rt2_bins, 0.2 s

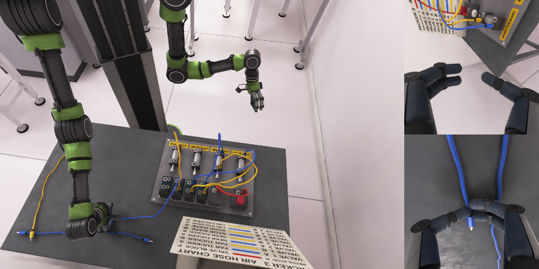R 543 -303 9, 3 0 -100, 89 -45 3, 1, tips 0 -11 128, 12 4 130, -12 8 129. L 385 480 216, 87 -17 -47, -44 21 -88, 31, tips 0 24 129, 12 -24 130, -12 -24 130. Base. Camera 862 -26 1073, -46 22 -86, 39 92 2

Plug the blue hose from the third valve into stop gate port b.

0 129 131 142 138 94 125 255 128 128 128 128 128 128 128 128 128 128 128 128 128 128 128 192 128 128 128 128 128 128 128 128 128 128 128 128
